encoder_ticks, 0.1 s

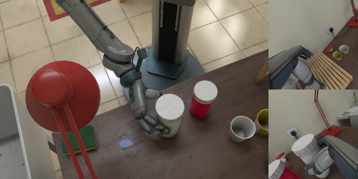R joints 118 17 52 97 -15 17 23, 587 166 83, -1 91 -42, 100 1 0, 61, tips 15 11 122, 21 88 123, 4 87 123, -12 86 120, -27 86 105. L joints 134 90 104 104 -31 -159 100, 364 476 304, 0 0 -100, -89 -45 0, 93, tips 15 10 122, 21 -103 119, 4 -105 123, -13 -106 119, -28 -102 98. Torso joints 634. Camera 871 211 782, -42 -21 -88, -33 94 -6
3392,2246,2636,3155,1877,2244,2306,61,15,11,122,21,88,123,4,87,123,-12,86,120,-27,86,105,3575,3070,3229,3234,1691,242,3186,93,15,10,122,21,-103,119,4,-105,123,-13,-106,119,-28,-102,98,634

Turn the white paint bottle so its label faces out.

3343,2275,2688,3114,1843,2150,2313,45,16,34,118,20,73,124,4,79,123,-12,83,120,-27,83,106,3575,3069,3229,3234,1691,241,3187,93,15,10,122,21,-103,119,4,-105,123,-13,-106,119,-28,-102,98,634
